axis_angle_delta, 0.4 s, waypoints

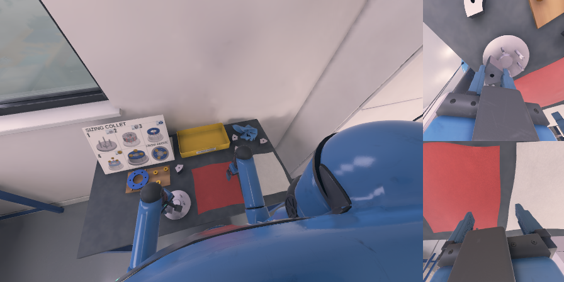R 359 -289 82, 0 0 -100, 0 -100 0, 94. L 333 101 109, 1 0 -100, 57 -82 1, 37. Base. Camera 98 -28 876, 54 -22 -81, -38 -92 0

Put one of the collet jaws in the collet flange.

right position: 0.0 0.0 0.0
left position: -0.1 0.0 -0.9; gripper: 2.7
base: 0.0 0.0 0.0
